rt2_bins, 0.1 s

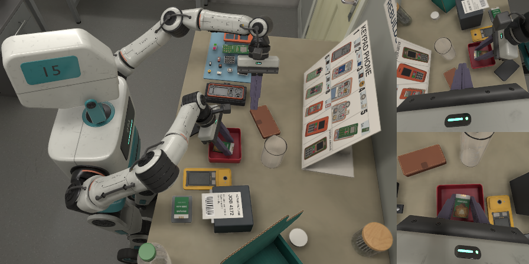R 486 4 24, 46 -10 -88, -21 -98 0, 45. L 568 87 161, -2 -53 -85, -100 5 -1, 0. Base. Camera 418 -576 1053, -4 53 -85, 100 2 -3

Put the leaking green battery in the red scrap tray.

0 128 128 128 128 128 128 141 128 128 128 128 128 128 245 128 128 128
